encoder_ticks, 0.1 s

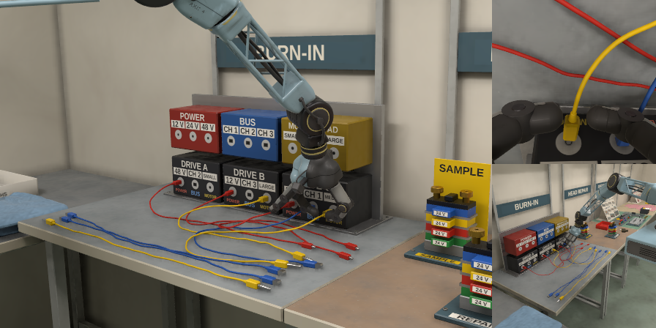R joints 30 81 22 58 -11 30 -122, 938 -235 895, 30 15 -94, -23 97 8, 20, tips 0 -22 158, 30 122 159, 0 21 160, -30 124 157. Torso joints 772. Camera -127 -1266 1330, 62 76 -20, 77 -63 -3
2385,2969,2295,2712,1923,2392,659,20,0,-22,158,30,122,159,0,21,160,-30,124,157,772

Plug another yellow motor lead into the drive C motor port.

2383,2970,2292,2708,1923,2401,662,18,0,-21,158,30,126,156,0,20,160,-30,125,157,772
